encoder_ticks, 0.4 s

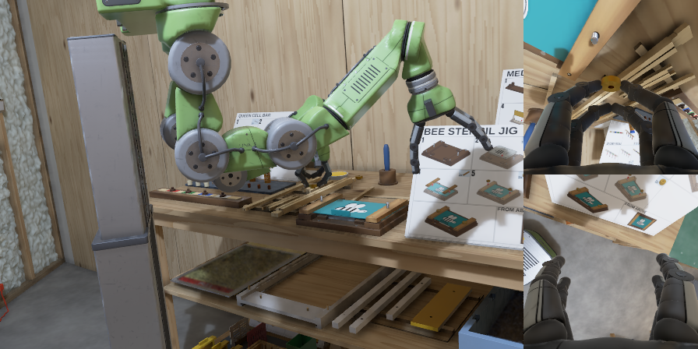R joints 0 -5 83 53 56 -143 85, 580 -197 246, 34 0 -94, 83 -47 30, 126, tips 18 -74 147, 18 74 147, -18 74 147, -18 -74 147. L joints 6 -17 45 95 82 156 82, 420 352 102, 0 47 -88, -99 15 8, 23, tips 19 19 146, 18 -19 146, -18 -5 142, -18 8 142. Torso joints 754. Base. Camera 33 -1184 461, 14 97 -20, 98 -17 -10
2047,1987,2991,2653,2690,417,3009,126,18,-74,147,18,74,147,-18,74,147,-18,-74,147,2117,1855,2565,3125,2977,3824,2976,23,19,19,146,18,-19,146,-18,-5,142,-18,8,142,754,0,0,2048

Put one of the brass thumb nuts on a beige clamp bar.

2047,1988,2990,2653,2690,418,3009,126,18,-74,147,18,74,147,-18,74,147,-18,-74,147,2012,1839,2456,3274,3074,3682,3063,9,19,15,144,18,-13,144,-18,-11,144,-18,14,145,754,0,0,2048
